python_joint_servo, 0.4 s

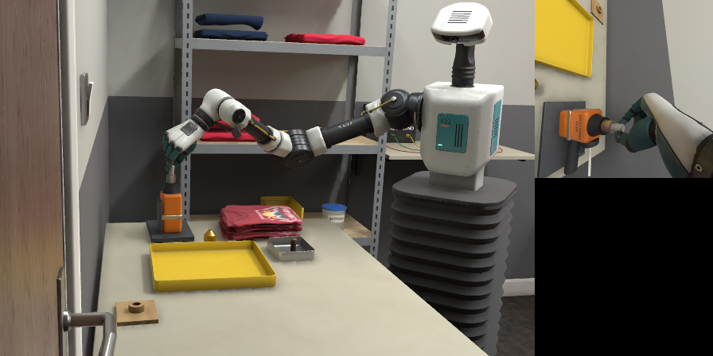R joints 39 56 80 33 -76 -24, 512 -672 206, -1 -51 -86, 100 1 -2, 3, tips 15 33 124, 16 59 125, 7 45 63, -10 43 56, -22 42 51. Torso joints 290. Base. Camera 1871 410 539, -85 -48 -20, -50 86 4
arm.servo_j([0.683, 0.978, 1.390, 0.575, -1.326, -0.416])
arm.gripper.move(0.003)
arm.move_thumb(0.015, 0.033, 0.124)
arm.move_index(0.016, 0.059, 0.125)
arm.move_middle(0.007, 0.045, 0.063)
arm.move_ring(-0.010, 0.043, 0.056)
arm.move_little(-0.022, 0.042, 0.051)
torso.move(0.290)
base.move(0.000, 0.000, 0.000)

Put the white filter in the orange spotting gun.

arm.servo_j([0.658, 0.978, 1.389, 0.577, -1.303, -0.405])
arm.gripper.move(0.000)
arm.move_thumb(0.016, 0.044, 0.121)
arm.move_index(0.017, 0.049, 0.122)
arm.move_middle(0.007, 0.045, 0.062)
arm.move_little(-0.021, 0.042, 0.051)
